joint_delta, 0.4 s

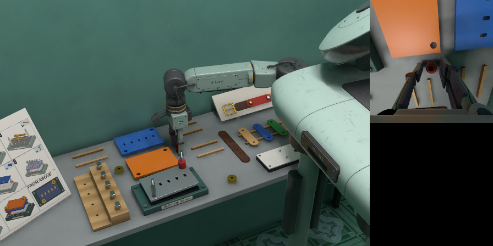R joints 18 98 -91 96 -82 88 -13, 686 268 808, 0 0 -100, 100 1 0, 38. Torso joints 594. Base. Camera -557 571 1774, 80 -21 -57, -29 -96 -5

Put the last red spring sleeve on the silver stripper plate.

R500500500500500500500474 B500500500
